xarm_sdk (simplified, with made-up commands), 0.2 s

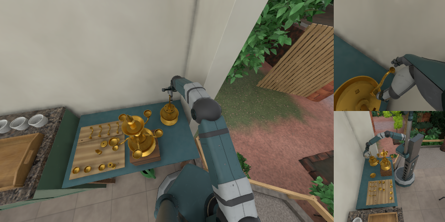R 471 581 199, -20 -11 -97, 68 70 -22, 96, tips 14 4 124, 22 118 118, 4 121 122. Base. Head 40 56. Camera -6 219 895, 43 36 -83, 64 -77 0
arm.set_servo_cartesian([471.2, 581.5, 198.7, -167.4, -3.5, 135.4])
arm.set_gripper_position(850)
arm.move_thumb(13.9, 3.7, 124.0)
arm.move_index(22.4, 118.0, 118.4)
arm.move_middle(3.6, 121.2, 121.9)
base.move(0.0, 0.0, 0.0)
head.move(40.0, 56.1)

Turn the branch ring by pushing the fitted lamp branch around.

arm.set_servo_cartesian([488.6, 584.5, 189.6, -167.4, -3.6, 134.6])
arm.set_gripper_position(848)
arm.move_thumb(14.6, 3.8, 124.0)
arm.move_index(22.4, 118.5, 118.9)
arm.move_middle(3.7, 121.1, 122.1)
